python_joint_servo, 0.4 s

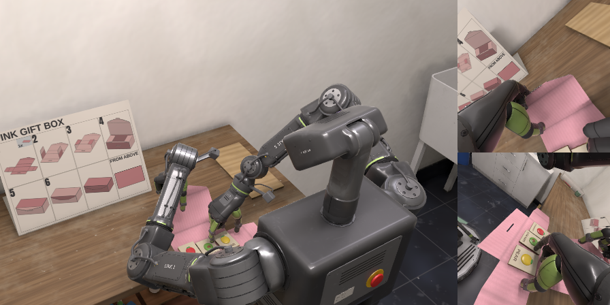R joints 106 16 -140 97 -23 17 112, 422 -12 25, -3 -2 -100, 2 100 -2, 46, tips 15 5 124, 15 88 125, 6 44 74, -10 40 66, -22 39 60. L joints 52 14 -43 90 28 -99 41, 547 77 94, -18 1 -98, -98 2 18, 34, tips 15 -13 124, 15 -81 126, 7 -44 74, -10 -40 66, -21 -39 60. Torso joints 452. Base. Camera -503 637 1166, 66 -46 -60, -54 -84 5
right.servo_j([1.844, 0.287, -2.446, 1.689, -0.405, 0.304, 1.955])
right.gripper.move(0.046)
right.move_thumb(0.015, 0.005, 0.124)
right.move_index(0.015, 0.088, 0.125)
right.move_middle(0.006, 0.044, 0.074)
right.move_ring(-0.010, 0.040, 0.066)
right.move_little(-0.022, 0.039, 0.060)
left.servo_j([0.908, 0.248, -0.759, 1.574, 0.487, -1.729, 0.720])
left.gripper.move(0.034)
left.move_thumb(0.015, -0.013, 0.124)
left.move_index(0.015, -0.081, 0.126)
left.move_middle(0.007, -0.044, 0.074)
left.move_ring(-0.010, -0.040, 0.066)
left.move_little(-0.021, -0.039, 0.060)
torso.move(0.452)
base.move(0.000, 0.000, 0.000)

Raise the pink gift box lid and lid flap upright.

right.servo_j([1.844, 0.262, -2.469, 1.678, -0.406, 0.299, 1.969])
right.gripper.move(0.044)
right.move_thumb(0.015, 0.005, 0.125)
right.move_index(0.015, 0.084, 0.126)
right.move_little(-0.021, 0.039, 0.059)
left.servo_j([0.910, 0.252, -0.747, 1.613, 0.504, -1.776, 0.731])
left.move_thumb(0.015, -0.012, 0.125)
left.move_index(0.016, -0.078, 0.126)
left.move_little(-0.021, -0.039, 0.059)
